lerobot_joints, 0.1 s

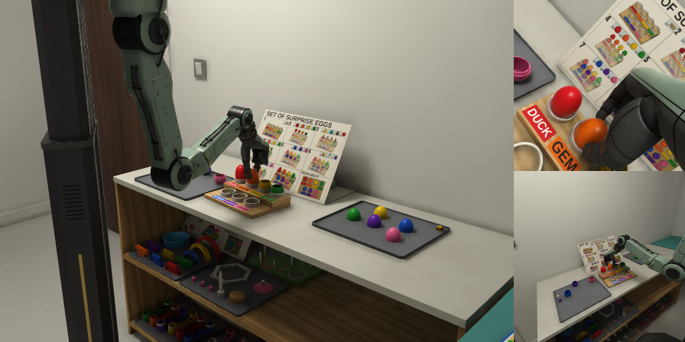R joints -41 5 108 5 -77 -7, 449 373 854, 0 0 -100, 65 76 0, 25, tips 19 25 149, 20 84 150, 8 54 75, -13 51 67. Torso joints 668. Camera 45 -1455 1468, 21 93 -31, 97 -23 -1
{"j1.pos": -41.4, "j2.pos": 5.5, "j3.pos": 108.3, "j4.pos": 4.8, "j5.pos": -77.0, "j6.pos": -7.5, "grip.pos": 22, "thumb_x.pos": 18.8, "thumb_y.pos": 25.1, "thumb_z.pos": 148.7, "index_x.pos": 19.7, "index_y.pos": 84.4, "index_z.pos": 150.1, "middle_x.pos": 8.0, "middle_y.pos": 54.0, "middle_z.pos": 75.3, "ring_x.pos": -13.3, "ring_y.pos": 51.5, "ring_z.pos": 67.3, "t1.pos": 668.1}

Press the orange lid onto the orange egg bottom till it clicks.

{"j1.pos": -41.4, "j2.pos": 5.4, "j3.pos": 108.2, "j4.pos": 4.8, "j5.pos": -76.9, "j6.pos": -7.5, "grip.pos": 29, "thumb_x.pos": 19.3, "thumb_y.pos": 18.5, "thumb_z.pos": 148.7, "index_x.pos": 19.2, "index_y.pos": 91.9, "index_z.pos": 150.1, "middle_x.pos": 8.0, "middle_y.pos": 53.5, "middle_z.pos": 78.8, "ring_x.pos": -13.3, "ring_y.pos": 50.5, "ring_z.pos": 70.8, "t1.pos": 668.1}
